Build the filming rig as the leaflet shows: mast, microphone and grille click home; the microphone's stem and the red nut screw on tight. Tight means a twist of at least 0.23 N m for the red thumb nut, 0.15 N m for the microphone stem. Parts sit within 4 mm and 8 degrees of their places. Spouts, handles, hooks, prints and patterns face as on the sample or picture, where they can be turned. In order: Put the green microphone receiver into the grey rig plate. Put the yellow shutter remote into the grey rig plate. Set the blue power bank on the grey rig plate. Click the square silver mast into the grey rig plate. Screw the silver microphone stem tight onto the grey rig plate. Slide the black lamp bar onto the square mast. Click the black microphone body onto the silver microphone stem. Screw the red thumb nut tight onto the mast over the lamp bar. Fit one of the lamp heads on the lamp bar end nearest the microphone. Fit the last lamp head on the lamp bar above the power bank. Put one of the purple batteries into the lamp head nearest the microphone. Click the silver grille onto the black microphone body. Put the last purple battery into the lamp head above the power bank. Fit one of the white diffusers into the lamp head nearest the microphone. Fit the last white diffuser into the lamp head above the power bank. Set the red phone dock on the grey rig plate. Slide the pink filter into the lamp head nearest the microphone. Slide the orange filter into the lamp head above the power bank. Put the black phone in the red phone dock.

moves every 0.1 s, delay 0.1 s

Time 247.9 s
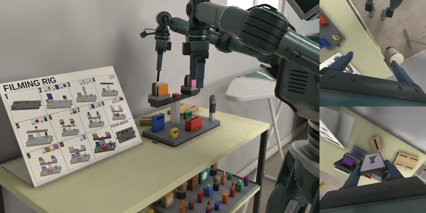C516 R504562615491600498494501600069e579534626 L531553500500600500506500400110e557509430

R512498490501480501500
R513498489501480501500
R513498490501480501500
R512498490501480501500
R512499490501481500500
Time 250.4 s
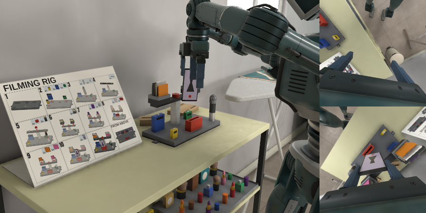C516 R538567593495600497405495469069e599538635 L531553500500600500506500400110e557509430

R506513498502480499500
R505515499501481499500
R504518499501482498500
R503522500501482498500
R503524500502482499500
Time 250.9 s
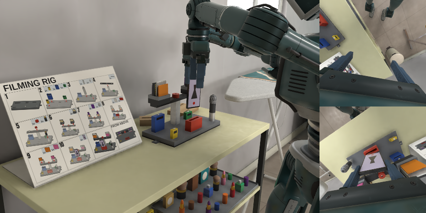C516 R541575592499600499421498438069e601539635 L531553500500600500506500400110e557509430

R502521501501485499500
R501514501501490499500
R500507501500495500500
R500502500
hold
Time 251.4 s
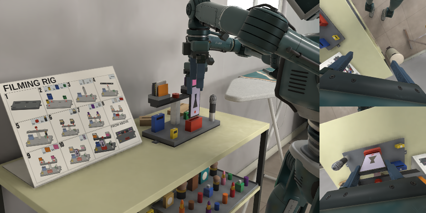C516 R541583593500600500435500424069e602540635 L531553500500600500506500400110e557509430

hold
R500502500
R500506500
R500509500
R501511500
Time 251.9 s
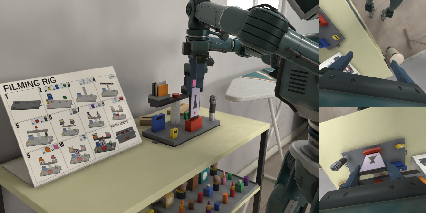C516 R541584592500600500435500424069e602540635 L531553500500600500506500400110e557509430

R500512500
R500512500
R500512500
R500511500
R500506500
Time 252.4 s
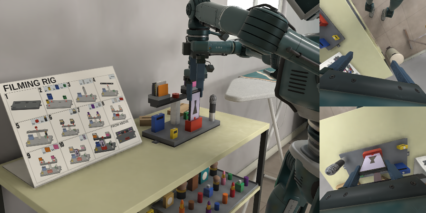C516 R542591592500600500435500424069e603541636 L531553500500600500506500400110e557509430

hold
hold
R500502500500500500510
R500502500500500500509
hold
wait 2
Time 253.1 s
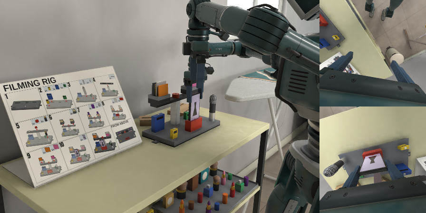C516 R541592592500600501435500424078e603541635 L531553500500600500506500400110e557509430

hold
R501498500
R500491500
R500483500
R500474499
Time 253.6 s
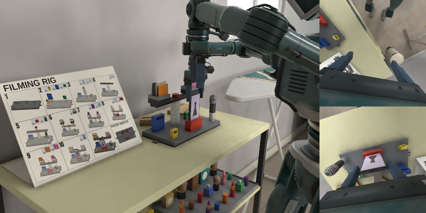C516 R542589592500600500435500424078e603540635 L531553500500600500506500400110e557509430

R502468498
R508463491
R516464483500500500516
R523471477
R525479476
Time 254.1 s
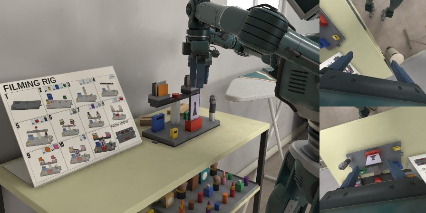C516 R548572587499600501435500424087e601539635 L531553500500600500506500400110e557509430

R521489480
R514497487
R506501493
R502501498
hold
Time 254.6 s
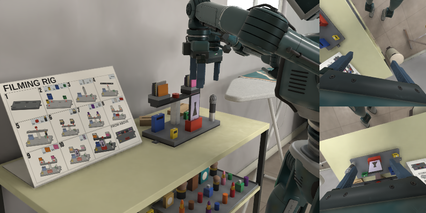C516 R554569581499600501435500424094e600538635 L531553500500600500506500400110e557509430

R500500500
hold
hold
hold
hold
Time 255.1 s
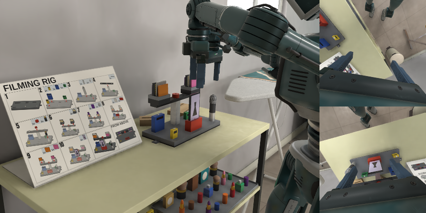C516 R554569581500600501435500424094e600538635 L531553500500600500506500400110e557509430

hold
hold
hold
hold
hold
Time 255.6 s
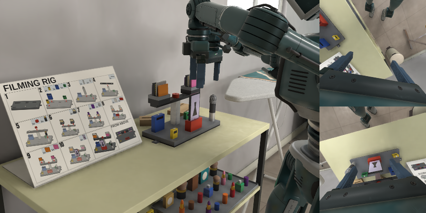C516 R554569581500600501435500424094e600538635 L531553500500600500506500400110e557509430

hold
hold
hold
hold
hold
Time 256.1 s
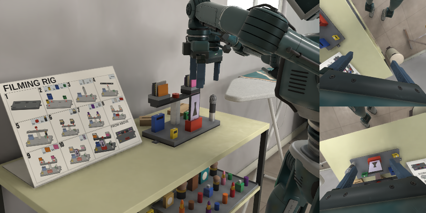C516 R554569581500600501435500424094e600538635 L531553500500600500506500400110e557509430

done
